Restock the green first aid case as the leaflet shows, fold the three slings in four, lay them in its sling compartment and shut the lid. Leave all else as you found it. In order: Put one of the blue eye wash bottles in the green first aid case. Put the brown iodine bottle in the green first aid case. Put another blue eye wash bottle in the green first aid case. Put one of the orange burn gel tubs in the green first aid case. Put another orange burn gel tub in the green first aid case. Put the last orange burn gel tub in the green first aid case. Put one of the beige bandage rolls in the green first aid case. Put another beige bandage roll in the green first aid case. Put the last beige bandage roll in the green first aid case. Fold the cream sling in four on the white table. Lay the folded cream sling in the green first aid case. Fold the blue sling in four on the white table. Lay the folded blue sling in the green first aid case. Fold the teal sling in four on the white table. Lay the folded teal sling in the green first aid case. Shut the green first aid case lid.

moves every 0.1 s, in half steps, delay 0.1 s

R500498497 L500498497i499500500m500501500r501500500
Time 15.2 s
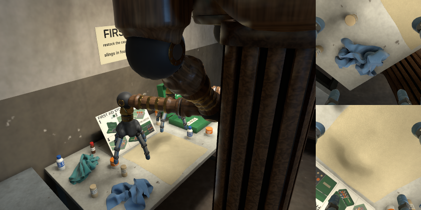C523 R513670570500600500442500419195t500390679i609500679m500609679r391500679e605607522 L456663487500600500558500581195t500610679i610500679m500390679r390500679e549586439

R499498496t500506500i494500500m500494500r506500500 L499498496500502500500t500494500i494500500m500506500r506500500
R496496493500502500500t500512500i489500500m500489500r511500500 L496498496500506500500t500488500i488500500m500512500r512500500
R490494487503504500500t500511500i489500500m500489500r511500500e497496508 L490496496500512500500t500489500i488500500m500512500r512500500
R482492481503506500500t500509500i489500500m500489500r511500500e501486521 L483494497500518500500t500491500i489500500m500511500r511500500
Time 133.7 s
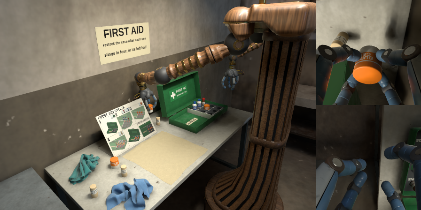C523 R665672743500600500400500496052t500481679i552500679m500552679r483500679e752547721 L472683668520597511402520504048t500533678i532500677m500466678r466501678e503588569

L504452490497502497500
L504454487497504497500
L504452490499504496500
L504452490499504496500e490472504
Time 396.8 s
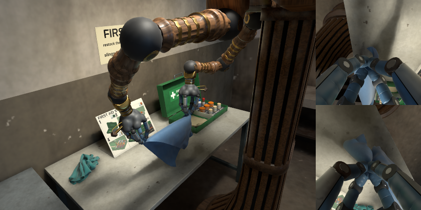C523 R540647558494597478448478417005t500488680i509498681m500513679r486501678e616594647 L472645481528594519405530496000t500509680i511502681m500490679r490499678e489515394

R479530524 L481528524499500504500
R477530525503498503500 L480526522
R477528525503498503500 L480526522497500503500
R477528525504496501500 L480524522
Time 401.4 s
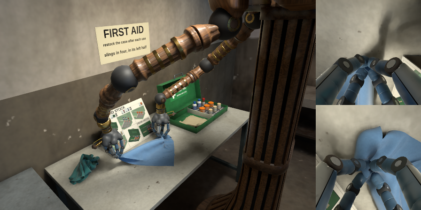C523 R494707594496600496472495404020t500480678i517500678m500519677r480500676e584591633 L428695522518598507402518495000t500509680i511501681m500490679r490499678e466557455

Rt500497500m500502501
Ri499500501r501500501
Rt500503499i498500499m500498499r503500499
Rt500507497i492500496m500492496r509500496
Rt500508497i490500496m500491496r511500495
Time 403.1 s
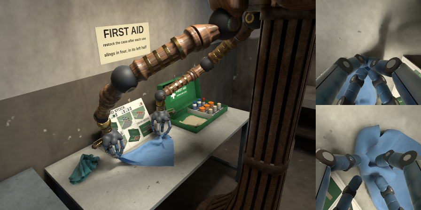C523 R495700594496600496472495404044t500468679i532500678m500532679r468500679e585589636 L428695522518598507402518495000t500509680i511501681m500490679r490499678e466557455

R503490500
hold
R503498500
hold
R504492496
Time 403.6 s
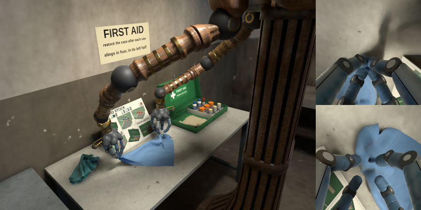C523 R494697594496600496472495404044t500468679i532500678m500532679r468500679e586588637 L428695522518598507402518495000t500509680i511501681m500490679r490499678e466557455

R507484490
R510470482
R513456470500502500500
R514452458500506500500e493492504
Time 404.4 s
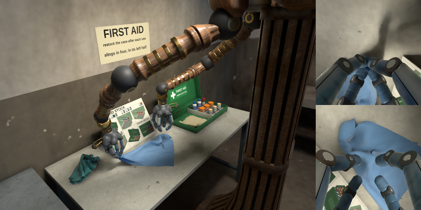C523 R498685581496600497463495407044t500468679i532500678m500532679r468500679e586588638 L428695521518598507402518495000t500509680i511501681m500490679r490499678e466557454

R509498460501528499500
R512498458501526499500
R510498459500526500500
R510500459500528500500
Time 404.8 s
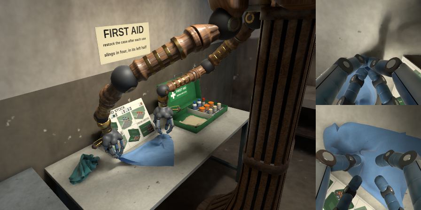C523 R500684571498600498441497419044t500468679i532500678m500532679r468500679e586592632 L428695522518598507402518495000t500509680i511501681m500490679r490499678e466557455

R510500459501528499500
R510498459501526499500
R509500460500526500500e490512473
R510500459500528500500
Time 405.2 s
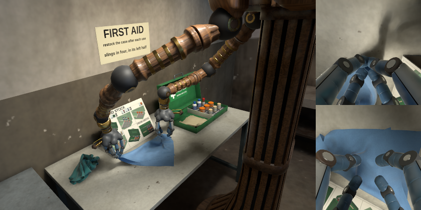C523 R502684562498600499426498433044t500468679i532500678m500532679r468500679e586597625 L428695521518598507402518495000t500509680i511501681m500490679r490499678e466557455

R509498460501528499500
R510498459501526499500
R510500459500526500500
R510500459500528500500
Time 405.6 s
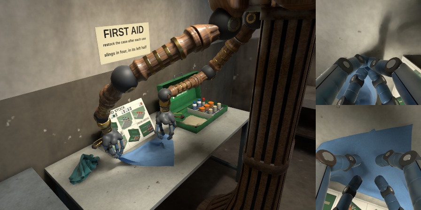C523 R503684554499600500414499449044t500468679i532500678m500532679r468500679e585600619 L428695522518598507402518495000t500509680i511501681m500490679r490499678e466557455

R510500459499528499500
R512504455499526499500
R513510451499526499500
R513514448499526499500
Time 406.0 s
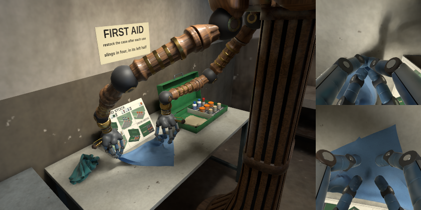C523 R506685543501600499404500470044t500468679i532500678m500532679r468500679e585604611 L428695522518598507402518495000t500509680i511501681m500490679r490499678e466557455

R516518445499526499500e492508460
R516520445499528499500e492508460
R516518445499528499500e495510460
R516516451499524499500
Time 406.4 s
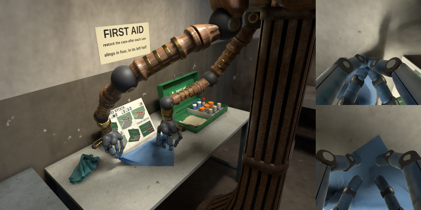C523 R508690530503600498400503492044t500468679i532500678m500532679r468500679e585607602 L428695521518598507402518495000t500509680i511501681m500490679r490499678e466557455

R513514456497520500500
R512512469497514500500
R507506482497508500500
R504500493
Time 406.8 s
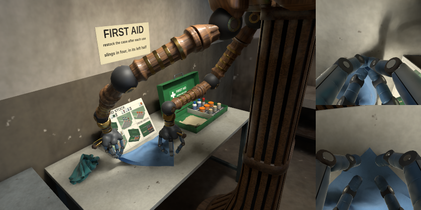C523 R511693522504600497400504505044t500468679i532500678m500532679r468500679e585609595 L428695521518598507402518495000t500509680i511501681m500490679r490499678e466557455

hold
hold
R503504500
R503510500
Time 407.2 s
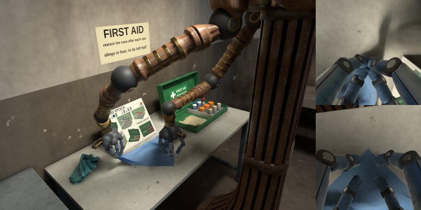C523 R511693521503600496400504506044t500468679i532500678m500532679r468500679e585609594 L428695522518598507402518495000t500509680i511501681m500490679r490499678e466557455

R504520499
R504530499
R504536499
R503540500
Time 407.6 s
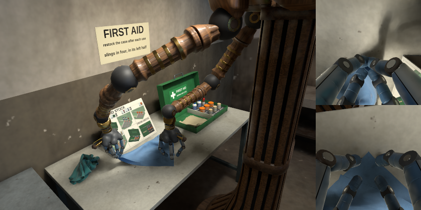C523 R511699521504600496400504506044t500468679i532500678m500532679r468500679e585609593 L428695522518598507402518495000t500509680i511501681m500490679r490499678e466557455

R506542500
R506542500e490496490
R504538499
R501532499
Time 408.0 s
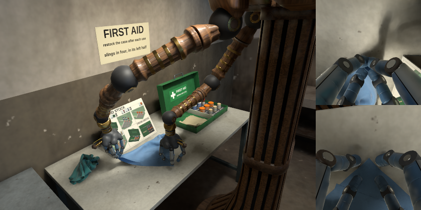C523 R511709521504600496400504506044t500468679i532500678m500532679r468500679e584610590 L428695521518598507402518495000t500509680i511501681m500490679r490499678e466557455

R504522499
R503512500
R504504501
hold
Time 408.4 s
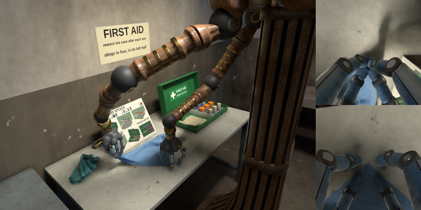C523 R511713520504600496400504506044t500468679i532500678m500532679r468500679e584609588 L428695522518598507402518495000t500509680i511501681m500490679r490499678e466557455

hold
hold
R503500500
R503502500500502500500
R503502500
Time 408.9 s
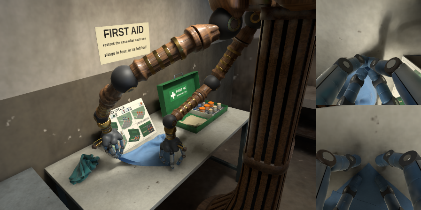C523 R512714520503600496400504506044t500468679i532500678m500532679r468500679e584610588 L428695522518598507402518495000t500509680i511501681m500490679r490499678e466557455

hold
R503502500r499500500
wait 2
R504502501m500501501
hold
R504504501m500502501r499501501
Rr498501501
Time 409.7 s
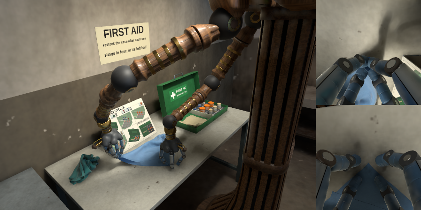C523 R511714520503600496400504507044t500468679i532500678m500531678r468500678e584610588 L428695522518598507402518495000t500509680i511501681m500490679r490499678e466557455

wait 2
Rt500505500i496500500m500497501r503501501
R501504501m500496501
R501504504t500505500i496500500r504500500
R501504504t500505500i496500500m500496500r504500500
R501502504t500505500i496500500m499496500r504500500
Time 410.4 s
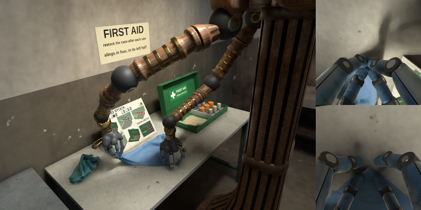C523 R511714521503600496400503507035t500472679i528500678m501527678r472500678e584609588 L428695522518598507402518495000t500509680i511501681m500490679r490499678e466557455

Rt500505500i496500500m499496501r503501501
R501502504t500505500i495500500m499496501r503501501
R501502504t500505500i496500500m499496501r503501501
R501502504t500505500i495500500m499496500r504501500
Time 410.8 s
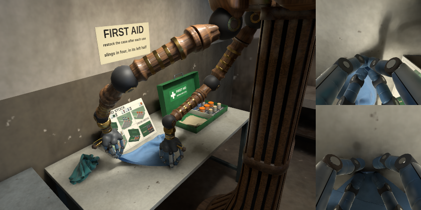C523 R510714521503600496400504507023t500479679i524500679m501522678r477499678e584609588 L428695522518598507402518495000t500509680i511501681m500490679r490499678e466557455

R501502504t500505500i495500500m499496500r504501500
R501502504t500505500i495500500m499496500r504501500
R501502504t500505500i495500500m499496501r504501501
R501502504t500505500i495500500m499496501r504500501
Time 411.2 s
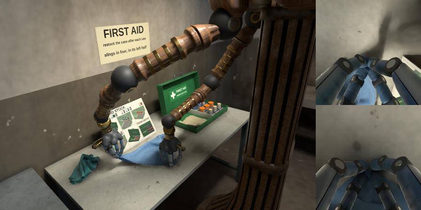C523 R510714522503600496400504507012t500485679i518500679m501516678r482500678e583609588 L428695522518598507402518495000t500509680i511501681m500490679r490499678e466557455

R501504504t500505500i495500500m499496501r504500501
R501506504t500506499i494500499m499495500r504500500
R501506504t500507499i494500499m499495500r505501500
R503506506t500507499i493500499m499494500r500501500
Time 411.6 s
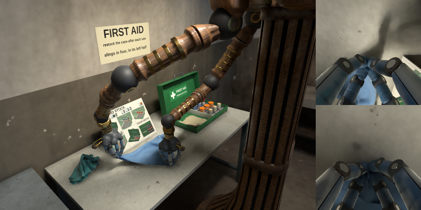C523 R509714522503600496400504507003t500489680i514500680m501511679r487499679e583609588 L428695521518598507402518495000t500509680i511501681m500490679r490499678e466557455

R503504506t500504498i496500498m499497499r502502499
Rt500514492i482500490m499484491r516502491
Rt500523485i470500480m499472481r529502482
Rt500529481i462500473m499464473r536502474
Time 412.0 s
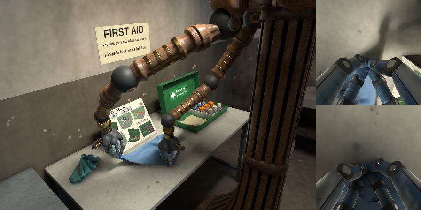C523 R509714523503600496400504507001t500489681i514500681m501510680r486498680e583609589 L428695521518598507402518495000t500509680i511501681m500490679r490499678e466557455

R504504501
Rr534502475
hold
hold
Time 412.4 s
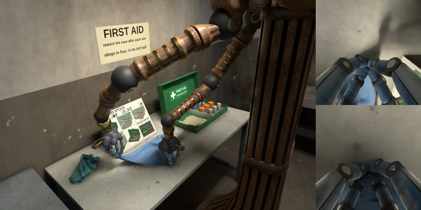C523 R509714523503600496400504507000t500490681i512499680m501509680r489498679e583609589 L428695522518598507402518495000t500509680i511501681m500490679r490499678e466557455

hold
hold
R503498503 L504494499
R503488503 L506488500
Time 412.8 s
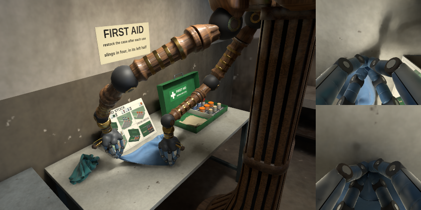C523 R509714523503600496400504507000t500490681i512499680m501509680r489498679e583609589 L428695522518598507402518495000t500509680i511501681m500490679r490499678e466557455

R503472503 L507480499
R501458504500498500500 L510472499
R501450510501496501500 L513466499
R501444516500492503500 L514464500
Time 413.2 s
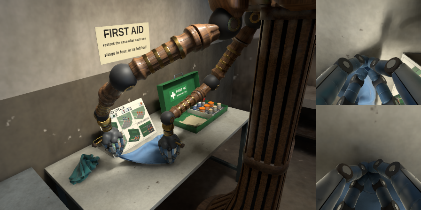C523 R509708524503600496400504506000t500490681i511500680m501510680r490499679e584609591 L429691521517598507402518495000t500509680i511501681m500490679r490499678e465554452

R506446523500486503500e507496533 L511462500503500500500
R507452530500482503500e508496537 L513462501
R508458534499480504500e512496535 L511462500504500499500e496478484
R510460535499480504500e514496537 L511462500
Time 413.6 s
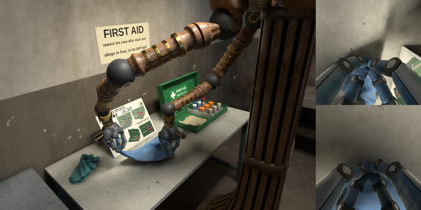C523 R509697528501600496400500497000t500490681i511500680m501510680r490499678e588610598 L431683521517598509402518495000t500509680i511501681m500490679r490499678e464548447

R508460534500480506500 L508460500504500499500
R510462533500480506500 L513462501506500497500
R510462533500480503500 L511462500506500497500
R508460534500480503500 L510462501507500499500
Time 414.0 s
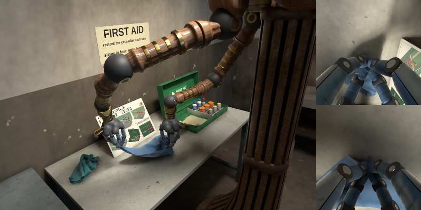C523 R510688536496600494402495481000t500490681i511500680m501510680r490499678e593610606 L433675521518598512402519496000t500509680i511501681m500490679r490499678e464543442

R508460534499480504500 L510462501e502482482
R508462534499480504500 L513462501504500499500e500482486
R510462535499480504500 L511462503506500497500e503484483
R510460535500480506500 L510462501506500497500
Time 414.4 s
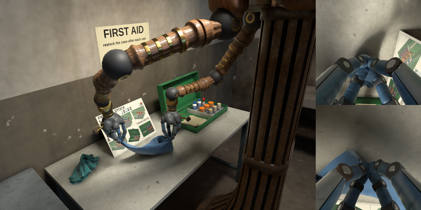C523 R511680542494600493406492468000t500490681i511500680m501510680r490499678e597608614 L434668522519597516402519496000t500509680i511501681m500490679r490499678e465538436

R510460533500480506500 L511462500506500497500
R507460533499480504500e498478544 L511462500506500500500
R508460534499480504500 L511462500506500500500
R508462534499480504500 L510462501504500499500
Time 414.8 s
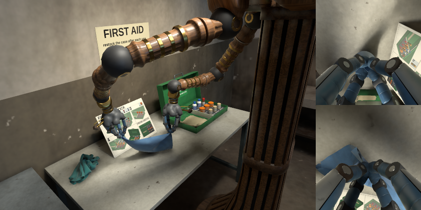C523 R512670550490599490413487452000t500490681i511500680m501510680r490499678e599604624 L437659522519596520402520497000t500509680i511501681m500490679r490499678e466534431

R508460534499480504500 L510462501503500497500e501484490
R508460534500480506500 L510462501503500497500e501480490
R507458533500480506500 L510462499503500497500e503486489
R503456531500480506500 L510462499503500497500e504488487
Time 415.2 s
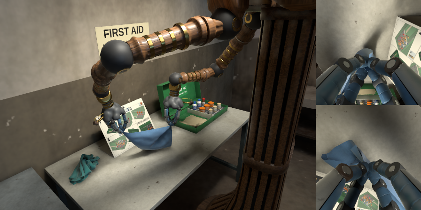C523 R513662558488599488422483439000t500490681i511500679m501510680r490499678e602599634 L438651523520595523402522498000t500509680i511501681m500490679r490499678e467530427

R500454528499480507500 L507462499503500497500e501488493
R500454528499480507500 L508460500503500497500e501486493
R500454531499480507500 L508462500503500497500e501486493
R500454531500482508500 L510462499e501486493
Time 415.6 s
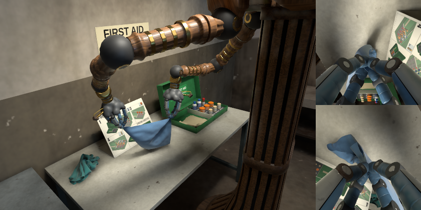C523 R513652564484598485434478428000t500490681i510500679m501510680r490499678e603593642 L439643522522594525403523498000t500509680i511502681m500490679r490499678e468526424

R498454530500482508500 L510460499503500497500e503488492
R500452528499482510500 L508460500e503486492
R498454530499480510500 L508462500503500497500e500484497
R500454528499480507500 L510462499e501488496
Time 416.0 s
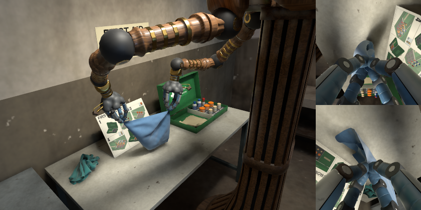C523 R512643570480597483445475420000t500490681i510500679m500510680r490499678e606587650 L441635522523593527403525498000t500509680i511502681m500490679r490499678e469521421

R498452530499482507500 L508462500501502499500e501488496
R500454528499482510500 L508462500503502497500
R498454530500480508500 L509462497
R498454530500480508500 L509462497503500497500
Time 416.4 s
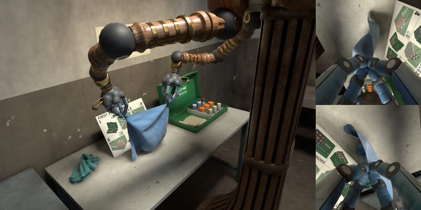C523 R510631577476595478461470413000t500490681i510501679m500510680r490499678e608581657 L442626522525593528403526499000t500509680i511502681m500490679r490499678e470517418

R500452528499482510500 L508462500e503488494
R501454530499482510500e508484511 L510462499503500497500e501484499
R500454531499480507500e508470526 L508460500
R498454530499480507500 L508462500501500499500
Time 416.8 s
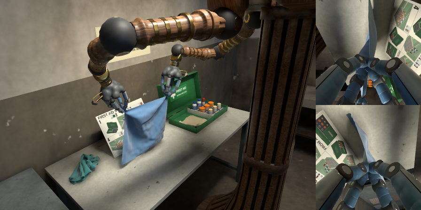C523 R509621583473593474477468408000t500490681i510501679m500510680r490499678e611575662 L444618522526592530404528500000t500509680i511502681m500490679r490499678e471513415

R498456530500484508500 L508464500501500496500
R500466523499486507500 L507470499
R501474516499490504500 L506478497
R503484511500494503500 L503488497
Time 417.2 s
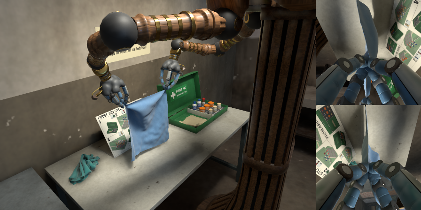C523 R508612589471591470491466406000t500490681i510501679m500510680r490499678e614569667 L445610522528591531404529500000t500509680i511502681m500490679r490499678e473510414

L501494499
hold
R504498501
hold
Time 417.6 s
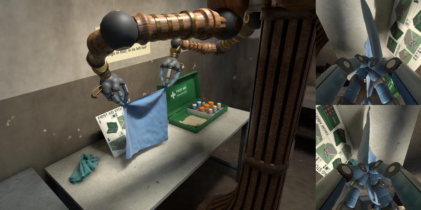C523 R508610590471591469494466406000t500490681i510501679m500510680r490499678e614568667 L445609522528591531405530500000t500509680i511502681m501490679r490499678e473510413

hold
hold
hold
hold
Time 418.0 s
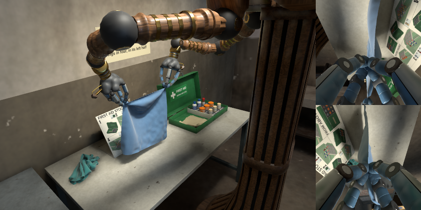C523 R508610590471591469494466406000t500490681i510501679m500510680r490499678e614568667 L445609522528591531405530500000t500509680i511502681m501490679r490499678e473510413

L503498500
hold
hold
hold
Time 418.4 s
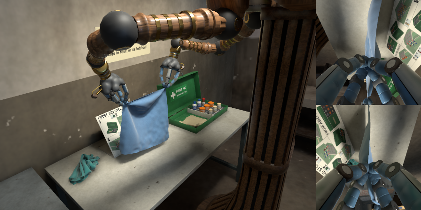C523 R508610590471591469494466406000t500490681i510501679m500510680r490499678e614568667 L445609522528591531405530500000t500509680i511502681m501490679r490499678e473510413

hold
hold
hold
hold
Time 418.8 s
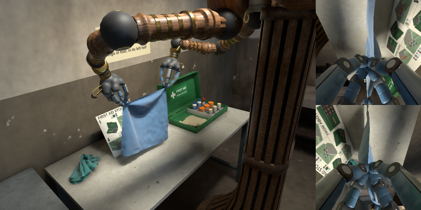C523 R508610590471591469494466406000t500490681i510501679m500510680r490499678e614568667 L445609522528591531405530500000t500509680i511502681m501490679r490499678e473510413

hold
hold
hold
hold
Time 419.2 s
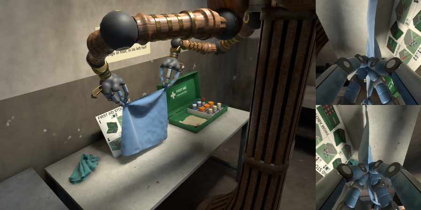C523 R508610590471591469494466406000t500490681i510501679m500510680r490499678e614568667 L445609522528591531405530500000t500509680i511502681m501490679r490499678e473510413

hold
hold
hold
hold
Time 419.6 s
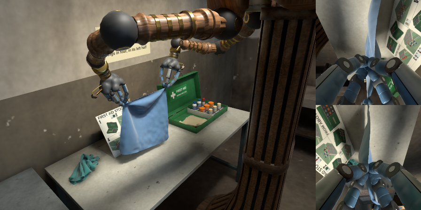C523 R508610590471591469494466406000t500490681i510501679m500510680r490499678e614568667 L445609522528591531405530500000t500509680i511502681m501490679r490499678e473510413

hold
hold
hold
hold
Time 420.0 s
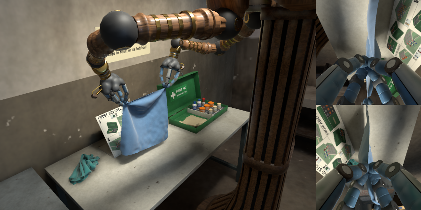C523 R508610590471591469494466406000t500490681i510501679m500510680r490499678e614568667 L445609522528591531405530500000t500509680i511502681m501490679r490499678e473510413

hold
hold
hold
hold
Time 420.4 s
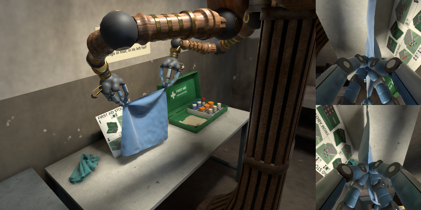C523 R508610590471591469494466406000t500490681i510501679m500510680r490499678e614568667 L445609522528591531405530500000t500509680i511502681m501490679r490499678e473510413

hold
hold
hold
hold
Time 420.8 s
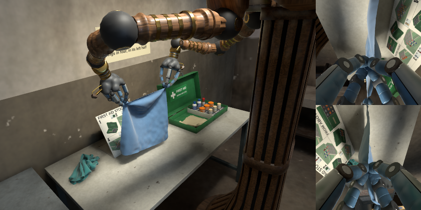C523 R508610590471591469494466406000t500490681i510501679m500510680r490499678e614568667 L445609522528591531405530500000t500509680i511502681m501490679r490499678e473510413

hold
hold
hold
hold
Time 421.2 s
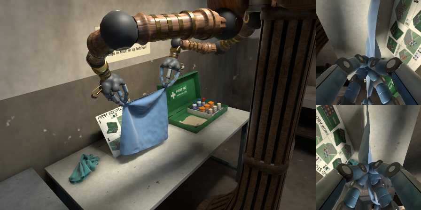C523 R508610590471591469494466406000t500490681i510501679m500510680r490499678e614568667 L445609522528591531405530500000t500509680i511502681m501490679r490499678e473510413

hold
hold
hold
hold
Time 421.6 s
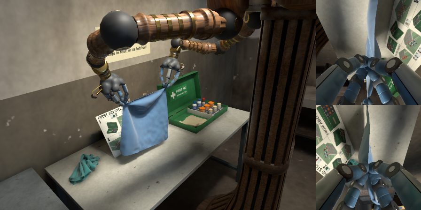C523 R508610590471591469494466406000t500490681i510501679m500510680r490499678e614568667 L445609522528591531405530500000t500509680i511502681m501490679r490499678e473510413

hold
hold
R503502503 L503502500
R500508503501498501500 L501508501
R499518504501496501500 L500516506e493512510
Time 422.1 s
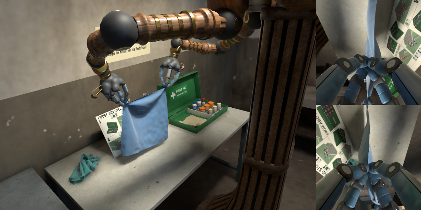C523 R508610590471591469494466406000t500490681i510501679m500510680r490499678e614568667 L445609522528591531405530500000t500509680i511502681m501490679r490499678e473510413

R499528504501496501500 L499526507e490516515
R501536501501496501500e500510497 L501534504e491522514
R506538497503496500500e503510492 L506536500e494524508
R511534492e506512489 L513534493e499520504
